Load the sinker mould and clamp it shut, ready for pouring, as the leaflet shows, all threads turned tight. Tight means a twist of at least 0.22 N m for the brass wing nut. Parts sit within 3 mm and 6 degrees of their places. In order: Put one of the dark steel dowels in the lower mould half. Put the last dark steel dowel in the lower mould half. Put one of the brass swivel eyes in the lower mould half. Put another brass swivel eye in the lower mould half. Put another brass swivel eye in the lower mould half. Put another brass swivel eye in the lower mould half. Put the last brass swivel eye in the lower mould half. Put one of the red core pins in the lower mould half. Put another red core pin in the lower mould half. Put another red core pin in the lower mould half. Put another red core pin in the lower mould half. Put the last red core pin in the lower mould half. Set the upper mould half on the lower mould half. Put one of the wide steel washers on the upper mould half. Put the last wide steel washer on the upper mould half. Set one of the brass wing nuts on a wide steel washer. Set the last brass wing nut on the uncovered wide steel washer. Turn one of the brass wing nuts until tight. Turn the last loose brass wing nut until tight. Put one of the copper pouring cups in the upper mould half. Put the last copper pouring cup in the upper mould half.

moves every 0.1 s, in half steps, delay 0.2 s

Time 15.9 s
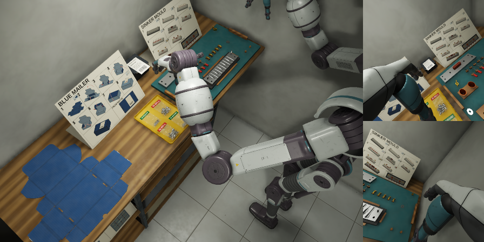C557 R615760607500600500431500573119t521486652i530630654m506630655e703781543 L493765485501600500569500427119t521513652i530370654m506370654e546767373

hold
B501501500
B502504502
B503508504
B505512506
B508515507
B510519508
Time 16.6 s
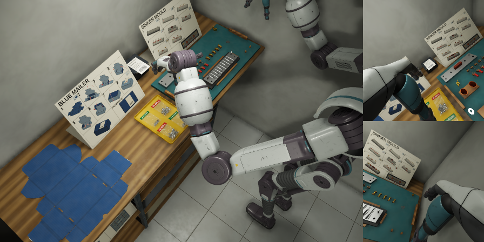C557 R612760606500600500431500572119t521486652i530630654m506630655e701781542 L491765484500600500569500428119t521513652i530370654m506370654e545767371

B511522510
B512526512
B513528513
B514531514
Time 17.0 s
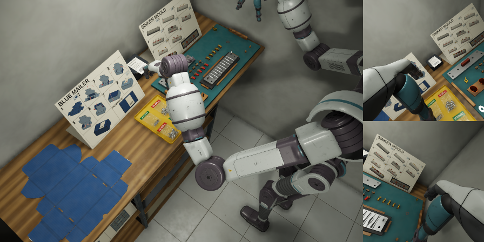C557 R599760602500600500429500571119t521486652i530630654m506630655e690781540 L481765476500600500571500429119t521513652i530370654m506370654e537767365

B516533516
B517535517
B517537517
B518538517
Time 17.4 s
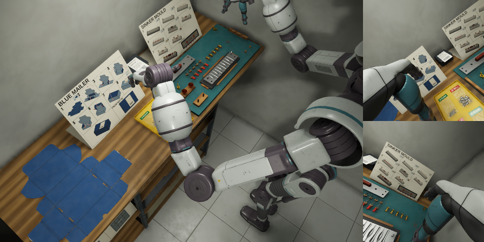C557 R578760593500600500426500568119t521486652i530630654m506630655e671781535 L465765463500600500574500432119t521513652i530370654m506370654e526767354

B518539518
B519539518
B519539518
B518539518
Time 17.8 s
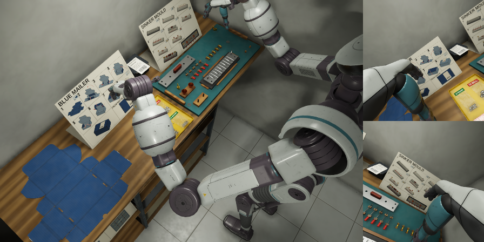C557 R551760581500600500423500564119t521486652i530630654m506630655e647781529 L445765445500600500577500436119t521513652i530370654m506370654e512767340

B517538518
B517537517
B517536516
B516534515
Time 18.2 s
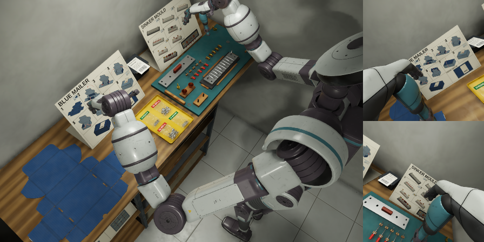C557 R525760568500600500420500559119t521486652i530630654m506630655e624781520 L427765426501600500581499441119t521513652i530370654m506370654e499767325

B515531514
B514528513
B512526512
B511523511
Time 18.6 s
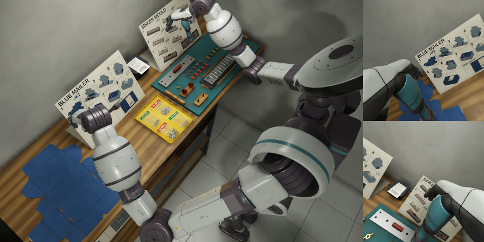C557 R503760554500600500417500556119t521486652i530630654m506630655e604781512 L411765409501600500583499444119t521513652i530370654m506370654e489767311

B509519509
B508516508
B506512506
B504508504
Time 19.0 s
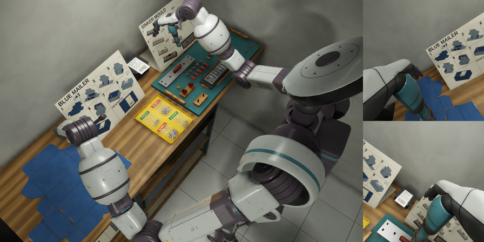C557 R488760545500600500415500553119t521486652i530630654m506630655e590781506 L401765396501600500585500447119t521513652i530370654m506370654e482767301

B502504502
hold
hold
hold
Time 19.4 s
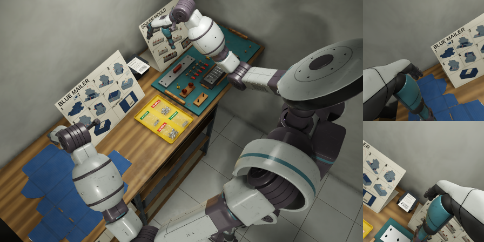C557 R482760541500600500414500552119t521486652i530630654m506630655e585781504 L397765391501600500586499448119t521513652i530370654m506370654e479767297

hold
hold
hold
Ri499500500m500492500
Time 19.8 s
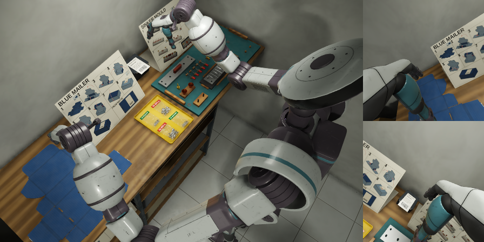C557 R482760542500600500414500552119t521486652i530630654m506630655e585781504 L397765392500600500586500448119t521513652i530370654m506370654e479767297

Ri496500500m500468494
Ri493500499m501439471
Ri493500499m502438446
Rm502464453
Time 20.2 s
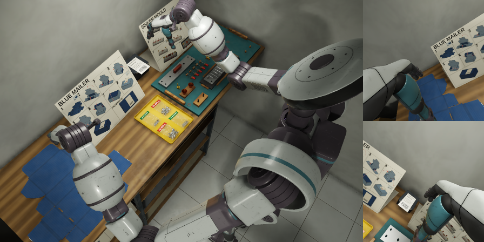C557 R482760541500600500414500552116t521486652i528629654m506616653e585781504 L397765391501600500586500448119t521513652i530370654m506370654e479767297

hold
Rm501497491
Rm501499494
hold
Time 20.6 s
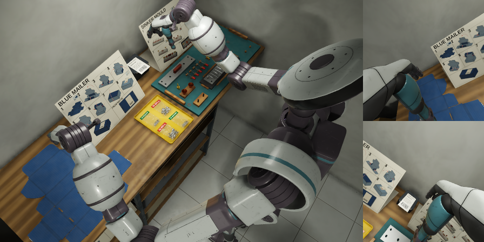C557 R482760541500600500414500552086t521486652i522629653m508556599e585781504 L397765391501600500586500448119t521513652i530370654m506370654e479767297

hold
E487499
E461497
E427495
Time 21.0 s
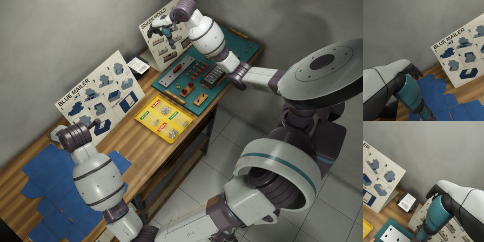C557 R482760541500600500414500552085t521486652i521629653m509555593e585781504 L397765391501600500586500448119t521513652i530370654m506370654e479767297

E395492
E374491
E367490
E377491
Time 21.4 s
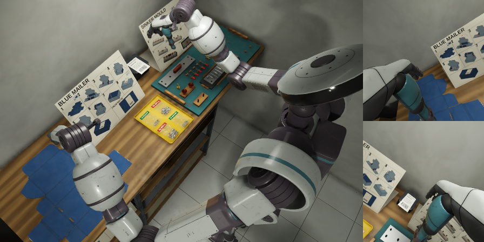C557 R482760541500600500414500552085t521486652i521629653m509555593e585781504 L397765391501600500586500448119t521513652i530370654m506370654e479767297

E401493
E436496
hold
hold
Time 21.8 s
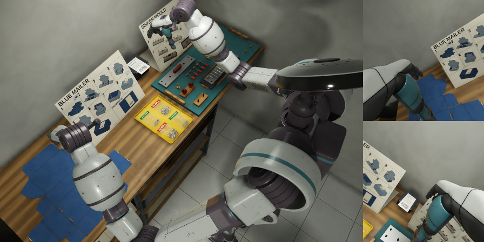C557 R482760541500600500414500552085t521486652i521629653m509555593e585781504 L397765391501600500586500448119t521513652i530370654m506370654e479767297

hold
hold
hold
hold
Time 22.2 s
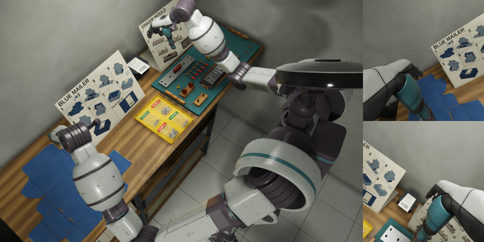C557 R482760541500600500414500552085t521486652i521629653m509555593e585781504 L397765391501600500586500448119t521513652i530370654m506370654e479767297

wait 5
Rt500501500i500492502
R500500500502500502500t500505501i500488502
Rt500508501i500487501
Rt500509501i500489500
Rt500510500i500490500
Rt500510500i500490500
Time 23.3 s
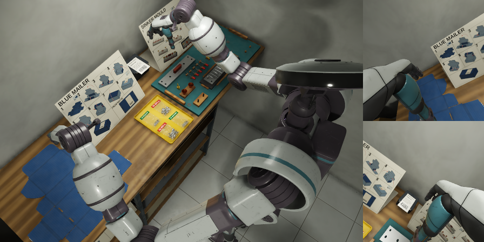C557 R482760541499600501414499552074t522491653i522617655m509555593e585781503 L397765391501600500586500448119t521513652i530370654m506370654e479767297

Rt500510500i500490500
Rt500510500i500490500
Rt500511500i500490500
R504504500500498500500t500511500i501489500
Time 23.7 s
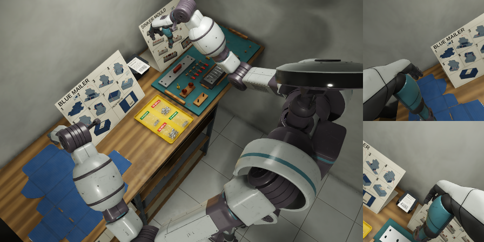C557 R482760541499600501414499552054t522504653i522604654m509555593e585781503 L397765391501600500586500448119t521513652i530370654m506370654e479767297

R508514500500494500500t500511500i501489500
R514524499502490498500t500511500i501489500
R520530499504486498500t500510500i501490500
R526538497504482498500t500510500i501490500e550514507
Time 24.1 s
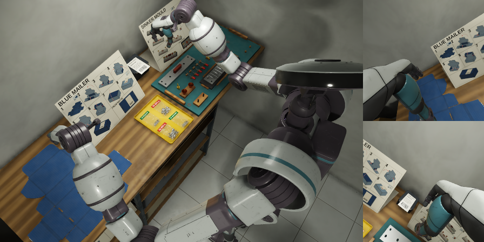C557 R483761541499600501413499550034t522518653i522590655m509555593e587782503 L397765391501600500586500448119t521513652i530370654m506370654e479767297

R532546496504478498500t500510500i500496500e560516509
R538552494506474496500t500510500i500496500e568518508
R543558490506472496500i500499500e574520506
R547558486504470498500t500506498i501491498m500500498e582516504
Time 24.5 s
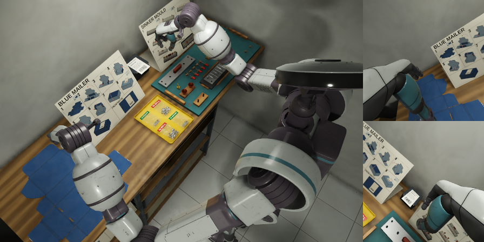C557 R488769541500600505408499538016t522530653i523578655m509555593e597785504 L397765391500600500586500448119t521513652i530370654m506370654e479767297

R551562483504466498500t499500500i500499500m499500500e588514505
R555562479506464498500t500502501i500500501e594510505
R560562473504464498500t500502501m500500501e596506503
R562558469504464500500t501506499i501495499m501500500e598500503
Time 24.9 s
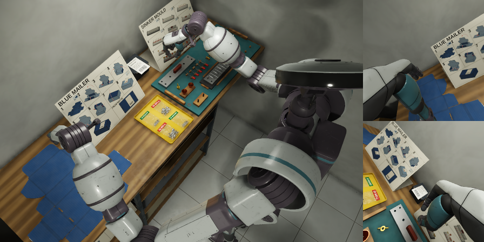C557 R498781538501600510401499516005t522538652i524573654m509555592e614789506 L397765391500600500586500448119t521513652i530370654m506370654e479767297

R562556465504462500500t500502500i500500499e600494503
R562556461502462502500i500502500e598490501
R560546459500462502500e594482503
R560544455500464502500e590478503
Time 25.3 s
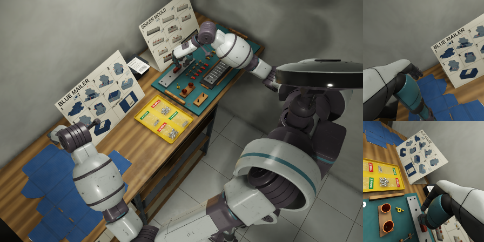C557 R511795532499599515401500489001t522542653i524572654m509555593e635789506 L397765391501600500586499448119t521513652i530370654m506370654e479767297

R559540453500466504500e586474503
R555534453498468504500e578472502
R551528455498470504500e570468504
R547526454498474504500e562466505
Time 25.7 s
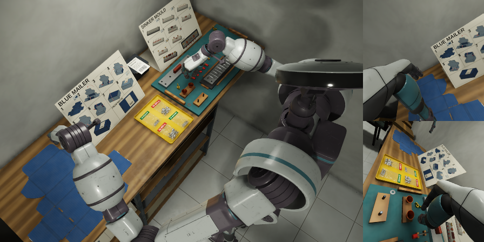C557 R523804522492598516407499463004t522541654i524576655m509555593e655785507 L397765391501600500586499448119t521513652i530370654m506370654e479767297

R542522456496476504500e556468505
R538516462496478504500e546470504
R532512468496482504500e538474504
R526510471496486502500e530478504
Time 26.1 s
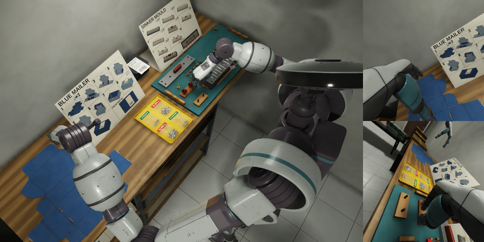C557 R533809512486598513417495445004t522541654i524576655m509555593e669778507 L397765391501600500586499448119t521513652i530370654m506370654e479767297

R521508477496490502500e522482503
R513502485498492502500e516486503
R509504490e508492500
R502500496e502496500
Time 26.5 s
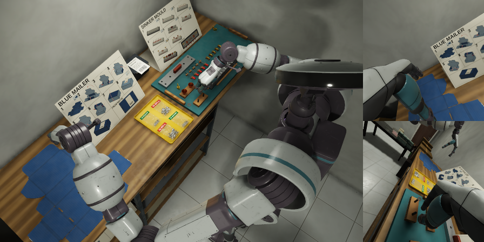C557 R539811506482598509423492436004t522541654i524576655m509555593e676773508 L397765391500600500586500448119t521513652i530370654m506370654e479767297

hold
hold
hold
hold
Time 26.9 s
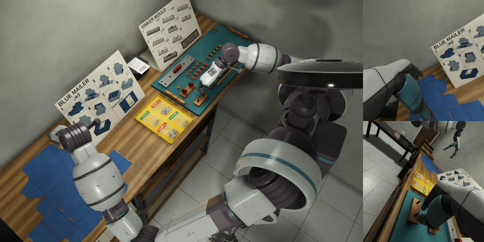C557 R540812504482598508425492435004t522541654i524576655m509555593e677772508 L397765391501600500586499448119t521513652i530370654m506370654e479767297

hold
R500504498
R500510498500498500500
R500522498
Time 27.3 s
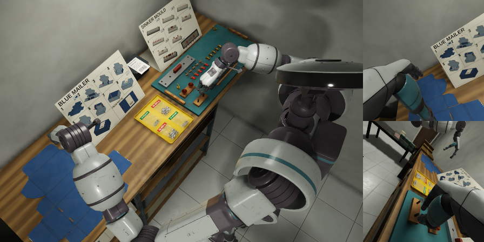C557 R540812504482598508425492435004t522541654i524576655m509555593e677772508 L397765391501600500586500448119t521513652i530370654m506370654e479767297

R500528500
R500520500
hold
R500500500
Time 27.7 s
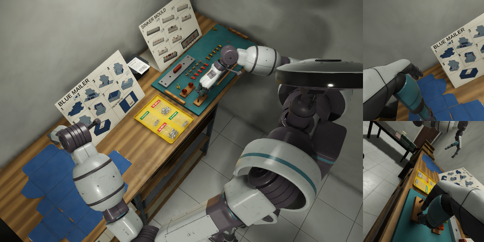C557 R540817504482598508425492434004t522541654i524576655m509555593e677773507 L397765391501600500586499448119t521513652i530370654m506370654e479767297

hold
Rt500503500i500499500
Rt500506500i500496500
Rt500506500i500495500
Rt500506500i501495500
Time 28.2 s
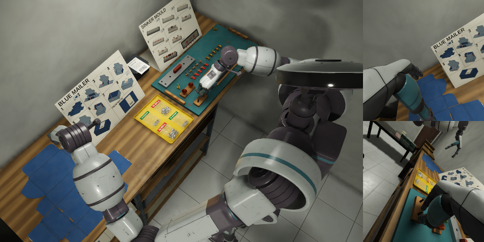C557 R540817504482598508425492434002t522542654i524575655m509555593e677773507 L397765391501600500586500448119t521513652i530370654m506370654e479767297

Rt500506500i501495500
Rt500504498i500496498
Rt501508497i501492497m500500496
Rt501512495i502489495
